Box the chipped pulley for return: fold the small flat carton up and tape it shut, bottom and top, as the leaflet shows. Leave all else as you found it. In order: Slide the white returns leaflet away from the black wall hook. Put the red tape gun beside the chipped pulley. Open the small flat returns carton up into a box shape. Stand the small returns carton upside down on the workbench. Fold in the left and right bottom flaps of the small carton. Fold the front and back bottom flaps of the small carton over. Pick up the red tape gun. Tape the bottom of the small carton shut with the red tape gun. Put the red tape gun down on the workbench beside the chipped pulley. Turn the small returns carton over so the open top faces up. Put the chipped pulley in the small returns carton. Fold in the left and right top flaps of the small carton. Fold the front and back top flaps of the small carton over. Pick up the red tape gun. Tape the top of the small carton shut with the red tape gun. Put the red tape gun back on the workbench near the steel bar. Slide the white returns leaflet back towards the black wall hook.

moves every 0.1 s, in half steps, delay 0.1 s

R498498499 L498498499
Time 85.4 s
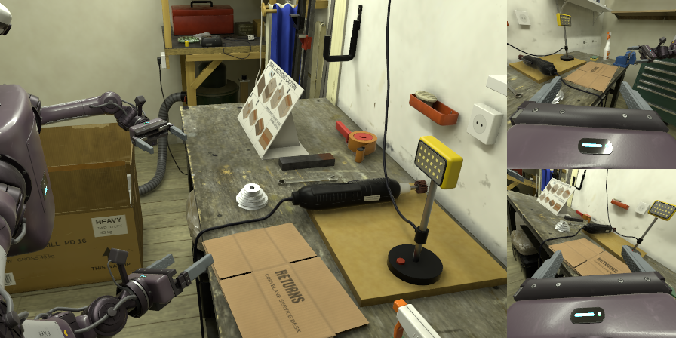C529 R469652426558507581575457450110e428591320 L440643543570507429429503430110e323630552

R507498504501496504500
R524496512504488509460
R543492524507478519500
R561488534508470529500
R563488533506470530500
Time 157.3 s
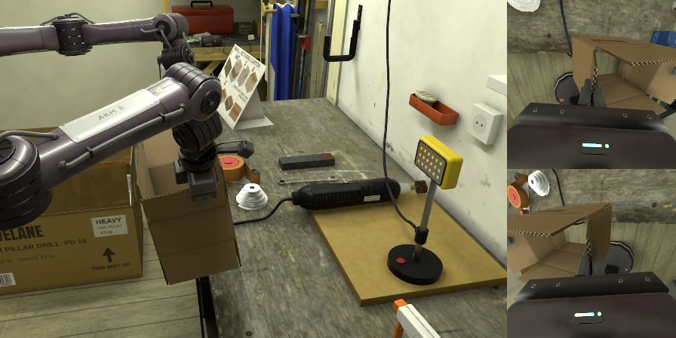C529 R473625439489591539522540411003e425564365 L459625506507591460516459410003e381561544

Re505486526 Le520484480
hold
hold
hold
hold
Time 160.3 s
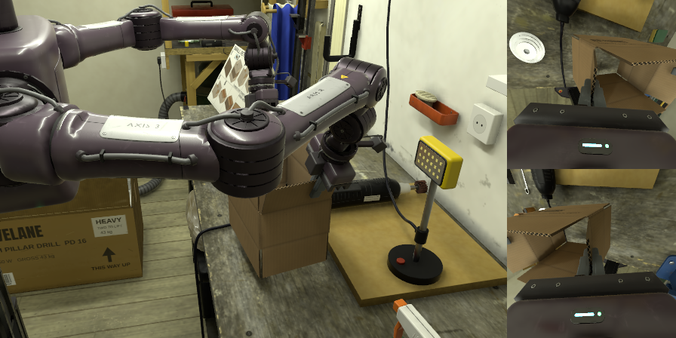C529 R533626448480591535532540414003e496562369 L509625512508591459530459414003e430559538

hold
L496498493498498499500
L496498493
L498500494
R496512501 L498512494
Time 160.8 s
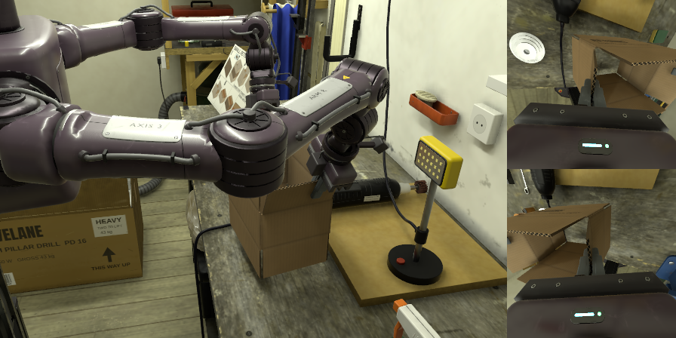C529 R533626448479591535531540414003e496562369 L510625512508591460531459414003e430559538

R497528503e501504504 L500528494e511504493
R497540503e501502502 L500542494e511500493
R496544501e501506504 L498546492e505506495
R494542502e499510504 L496540493e509512496
R494532502e500510506 L498532492e510510491
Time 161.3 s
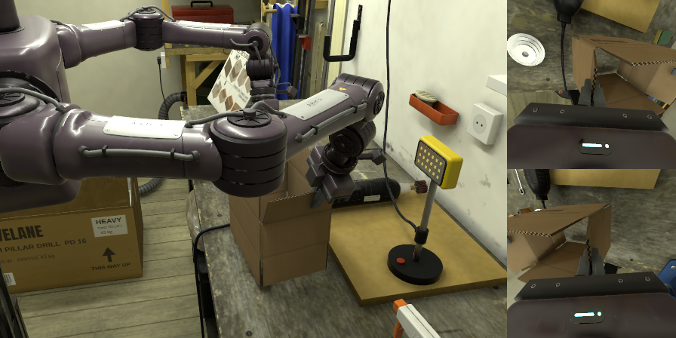C529 R533635448479591535531540414003e496562369 L510635512507591460531459414003e430559537

R494518502e500508506 L498520492e510506491
Re500504508
hold
hold
R495502505506502498540 L498506494498500499540
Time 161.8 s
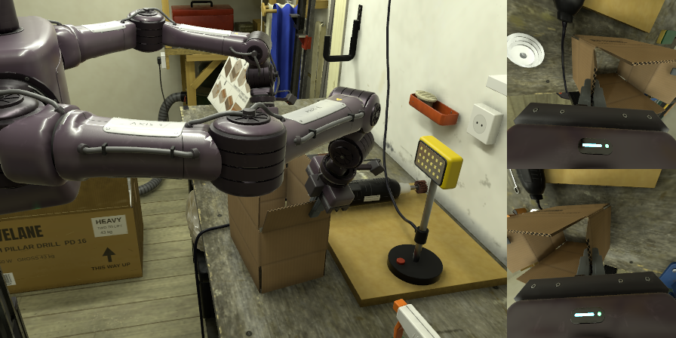C529 R533638447479591535531540414003e496562370 L510637512507591459531459414003e431560537

R495502505506502498540 L498506494497500497540
R497502505504502499540 L498504492499498496540
R497502503504502499540 L498504492499498498540
R497502497504502499540 L496502501499498498537
R497500497502502499529 L496500499499500498500
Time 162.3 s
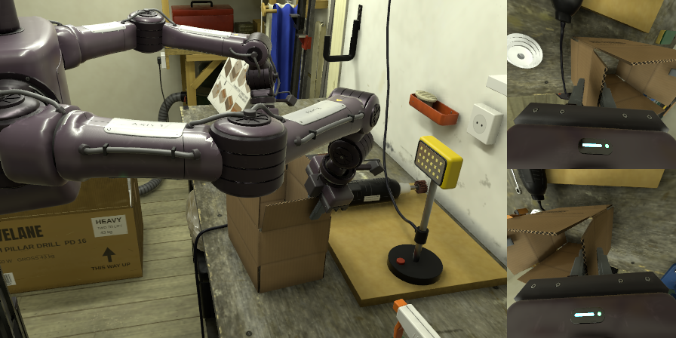C529 R533638448478591536531541414025e496563370 L510638511508591458531458415033e431560537

hold
hold
hold
hold
hold
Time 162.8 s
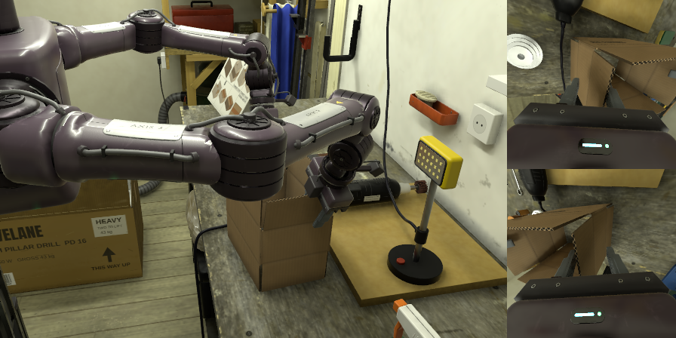C529 R533638448479590537530542414054e496563369 L510638511508590458531458415053e430560538

R498486492 L495486503
R502470485501500498540e499474498 L494470510500500500540e505474497
R509454479501502489540e498466478 L494454518504496493540e486468510
R513444472501508481540 L493444527512492484540e462474527
R506450459504512474540 L480450534515490479500
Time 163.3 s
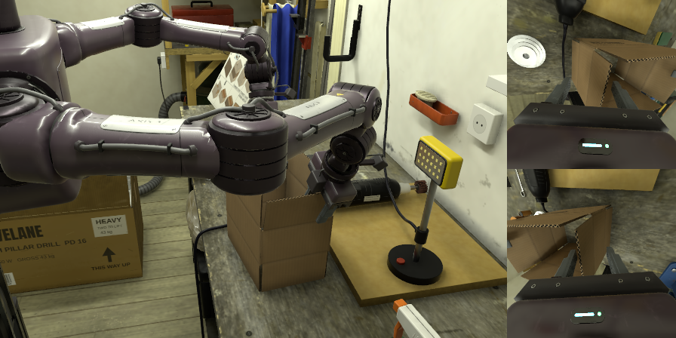C529 R535631445484591538531541414064e495558361 L510631515512591461531459414091e424555542

R499462449504512468538 L467464538516488475500
R492482440502512468500 L458482536518488473500
R486498440503512470500 L453496533518488475500
R485504450504510474500 L460504527515490479500
R488504464503508481500 L470504518510492485500
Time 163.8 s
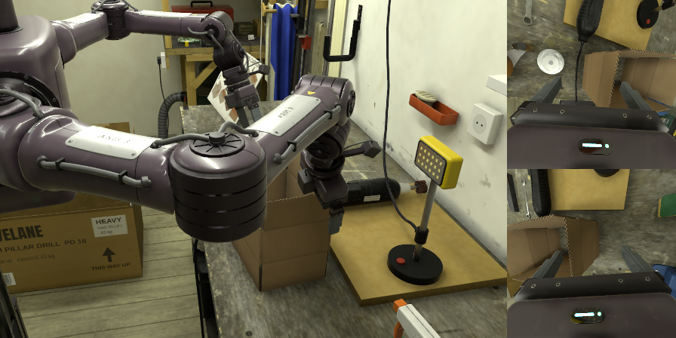C529 R534625432512591540532535412109e488558340 L501625524535591477532465412109e403556551

R495502481501504489500 L484502510506494492500
R498502492 L495500503501498498500
hold
R499500498
hold
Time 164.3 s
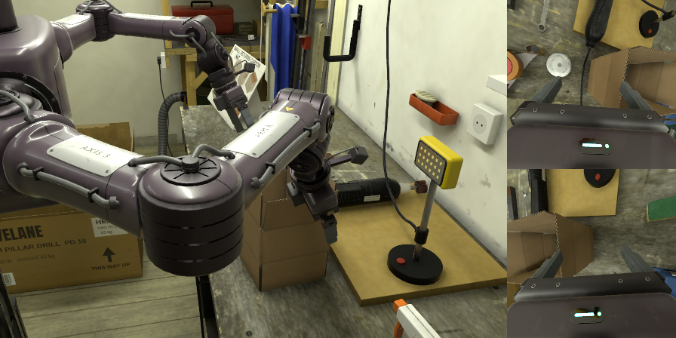C529 R533626427522589541532533411109e484560333 L498626527542589483533468411109e395557553

hold
L495498497
R495498497 L495498495
R497498497 L495498495
R497498497
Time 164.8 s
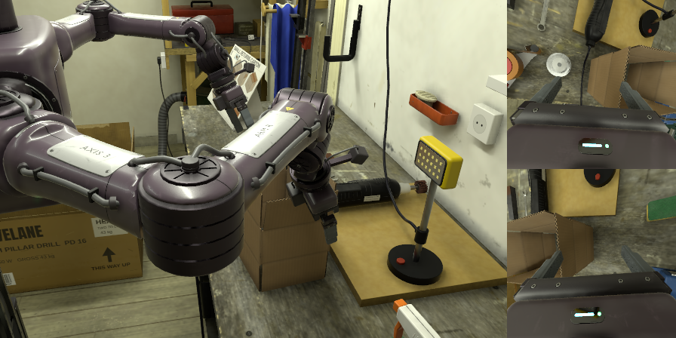C529 R533626427522589541532533411109e484559332 L497626527542589483533468411109e394557553

hold
hold
R509498504 L505502503
R519504509 L512512507
R519530509 L509536504500498500500
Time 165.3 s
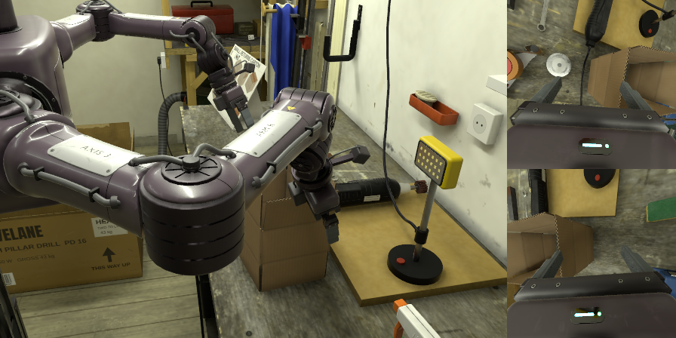C529 R534626428522589541532533411109e484559333 L498626527542589483533467411109e395557553

R512558507500498500500 L502558499
R503572505e508524516 L498568494500498500500
R495570505500498500500e508518516 L499562490
R488532518e509510518 L504528476501498498500e520506497
R482492534 L509492464
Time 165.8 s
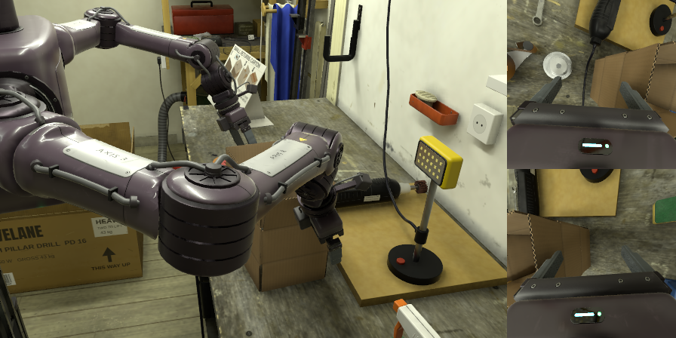C529 R536642431521589541533533411109e487564338 L500642525543589484535468412109e399562553

R479480545 L515478455
R478492549 L517492448
R477506554 L521506445
R479522553 L521522445
R479532547497498497500 L516532450502502501500
